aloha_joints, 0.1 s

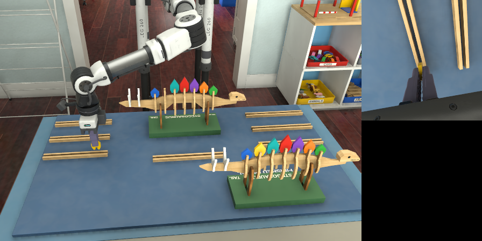R joints -8 90 104 79 87 76 19, 750 -306 71, 1 0 -100, -100 0 -1, 5. Torso joints 661. Base. Camera 1569 -99 739, -81 7 -59, 8 100 1
[-0.136, 1.579, 1.810, 1.382, 1.521, 1.333, 0.326, 0.04, 0.661, 0.000, 0.000, 0.000]

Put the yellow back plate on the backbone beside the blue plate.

[-0.211, 1.654, 1.762, 1.491, 1.474, 1.384, 0.302, 0.00, 0.661, 0.000, 0.000, 0.000]
